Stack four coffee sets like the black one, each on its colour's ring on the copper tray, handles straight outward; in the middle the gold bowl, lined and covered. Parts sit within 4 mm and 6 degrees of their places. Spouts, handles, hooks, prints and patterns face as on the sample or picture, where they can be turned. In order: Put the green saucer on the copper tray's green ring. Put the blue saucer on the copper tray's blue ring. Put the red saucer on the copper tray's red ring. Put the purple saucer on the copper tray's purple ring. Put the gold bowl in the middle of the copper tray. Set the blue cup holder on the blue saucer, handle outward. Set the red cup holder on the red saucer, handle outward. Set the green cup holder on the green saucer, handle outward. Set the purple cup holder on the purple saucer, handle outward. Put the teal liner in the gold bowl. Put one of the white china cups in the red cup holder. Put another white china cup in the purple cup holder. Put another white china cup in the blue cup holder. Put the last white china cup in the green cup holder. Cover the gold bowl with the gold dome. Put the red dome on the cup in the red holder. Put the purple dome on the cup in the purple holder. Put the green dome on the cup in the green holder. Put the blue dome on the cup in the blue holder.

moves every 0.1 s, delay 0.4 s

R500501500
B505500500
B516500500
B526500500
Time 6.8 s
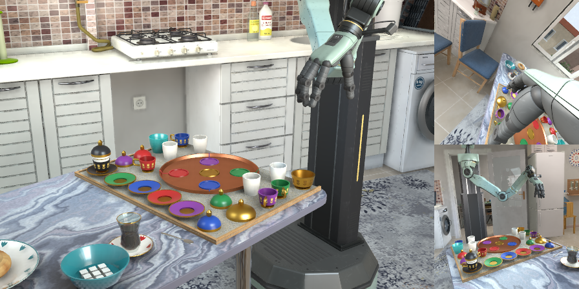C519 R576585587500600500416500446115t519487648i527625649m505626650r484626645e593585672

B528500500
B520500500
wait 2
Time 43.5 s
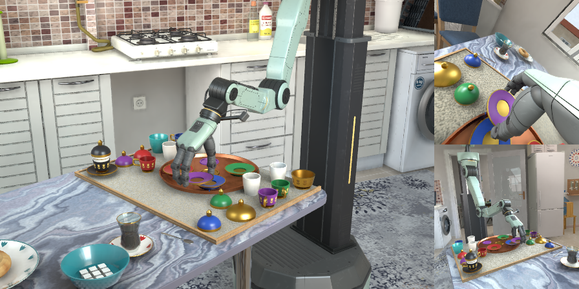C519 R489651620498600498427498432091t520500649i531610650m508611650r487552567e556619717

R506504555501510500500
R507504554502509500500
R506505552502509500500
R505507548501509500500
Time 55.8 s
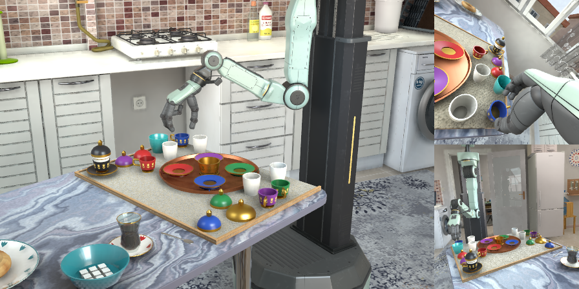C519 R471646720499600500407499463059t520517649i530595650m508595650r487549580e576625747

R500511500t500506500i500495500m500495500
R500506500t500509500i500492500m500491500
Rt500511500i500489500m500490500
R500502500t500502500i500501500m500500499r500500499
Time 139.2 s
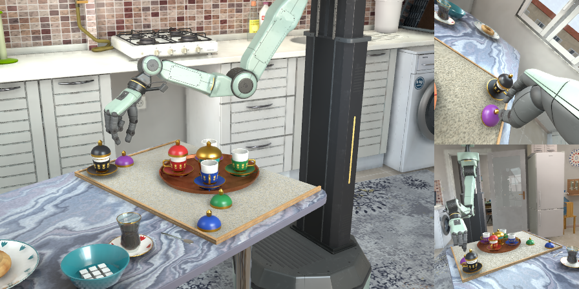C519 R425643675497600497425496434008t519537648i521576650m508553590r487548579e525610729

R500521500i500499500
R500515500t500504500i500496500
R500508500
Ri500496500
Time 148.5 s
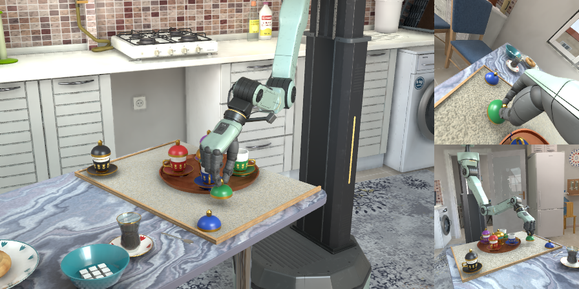C519 R506647597497600497431496427001t519541648i522569650m508553579r487550571e557612701

R504477516t501510497r499502499
R508475529
R511478540
R513484547501500500500
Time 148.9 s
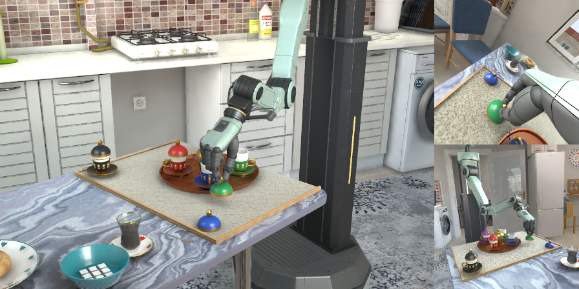C519 R507643598497600496431495427001t519541648i522569650m508554576r487551568e557613702

R513488550
R514491551
R514493551
R514495551
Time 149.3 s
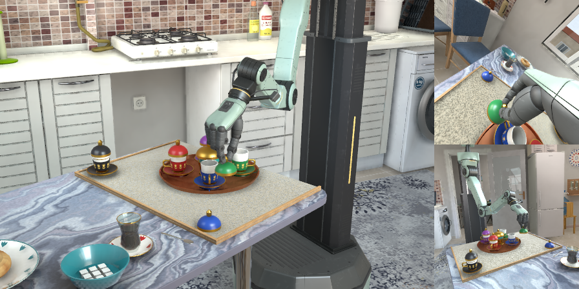C519 R511633614497600496431495427001t519541648i522569650m508554575r486552568e560618712

R513498550
R512501546
R509507534
R506514522
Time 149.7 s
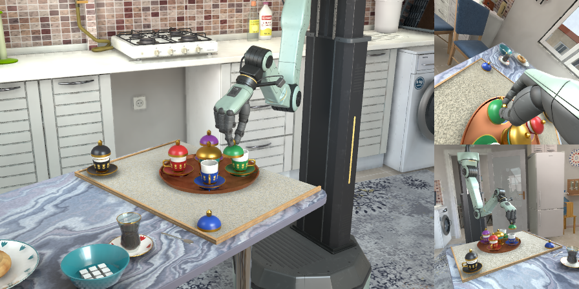C519 R517629637497600496431495427001t519541648i522569650m508554575r486552568e567623728

R503518510
R501517503t501507498i501493498
R500513500t500502499i500498499
R500509500t500499500i500501500
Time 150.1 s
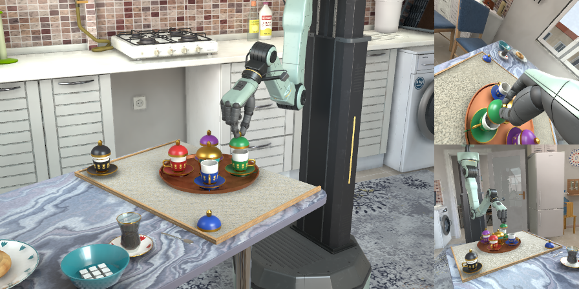C519 R521631652497600496431495427001t519541648i522569650m508554575r486552568e573625743

R500505500
Rt500499500i500501500
R500501500i500501500
Rt500497500i499503500
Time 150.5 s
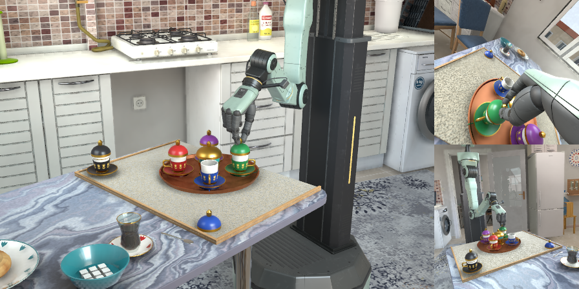C519 R521637653497600497431496427002t519540648i521570650m508554575r486552568e575625746

hold
Ri499504500m500500502r500499502
Rr500498506
R500499500m500499508
R500496500i500501500m500499505r500499506
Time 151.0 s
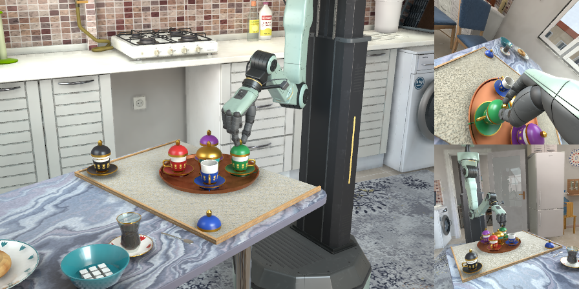C519 R522637653497600497431496427007t519538648i521573650m508554575r486552568e575625746

R500490500m500499509r501499506
R499484498m500500506r501499505
R497482489m500500506r501499504
R494483478r500499502
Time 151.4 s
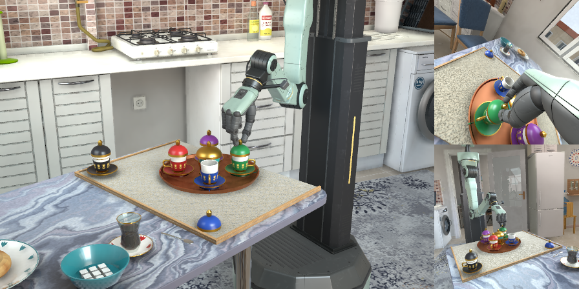C519 R522636653497600497431496427008t519537648i521576650m508553582r486550574e575625746

R491490465m500500502
R489499456
R488504453
R488507453
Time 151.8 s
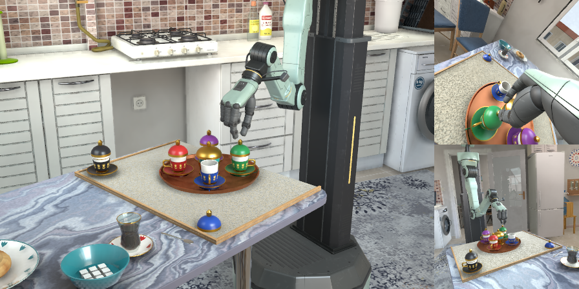C519 R520628648497600497431495427008t519537648i521576650m508552588r487549579e570624737

R488508452
R488509452
R488509452
R488510453
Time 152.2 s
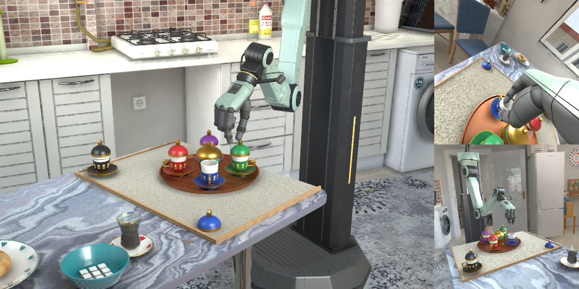C519 R515628628497600498431497427008t519537648i521576650m508552589r487548580e563621720

R487510453
R487511453
R488511453
R488511454
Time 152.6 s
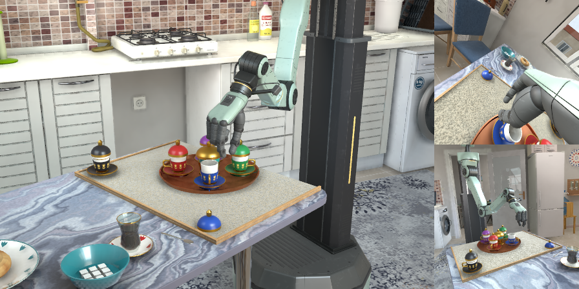C519 R510632607498600498431497427008t519537648i521576650m508552589r487548580e558614705

R489511457
R490511460
R490511463
R491511467
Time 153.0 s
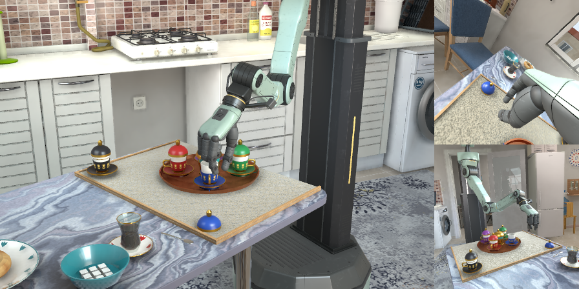C519 R504636586498600498431497427008t519537648i521576650m508552589r487548580e553604689

R492511473
R494510481
R497509489
hold
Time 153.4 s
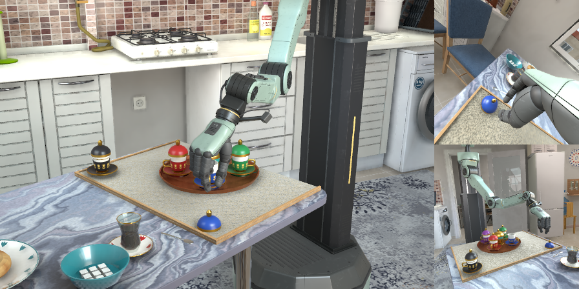C519 R500640570498600498431497427008t519537648i521576650m508552589r487548580e549592676

hold
hold
hold
hold
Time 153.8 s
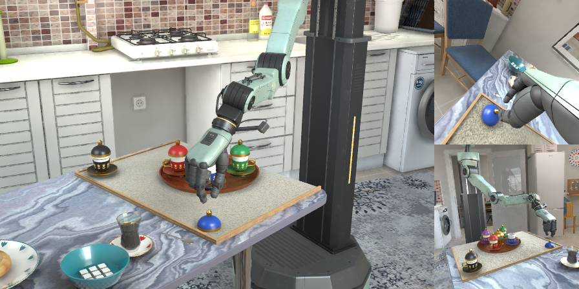C519 R499643564497600497431496427008t519537648i521576650m508552589r487548580e547585671

hold
R499502500
hold
hold
hold
